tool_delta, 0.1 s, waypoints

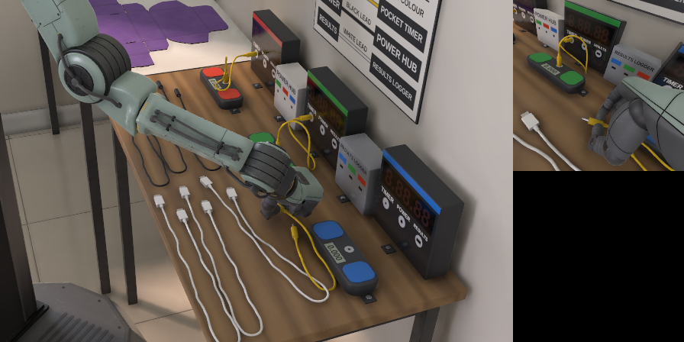R 84 906 1157, -20 94 27, 80 0 59, 0, tips 22 41 128, 25 67 131, 8 54 77, -14 51 69. Base. Camera 1702, 2 57 82, 100 -4 0

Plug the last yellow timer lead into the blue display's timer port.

R501500497500501500501t501506498i501494497m500500499r500501499 B500500500
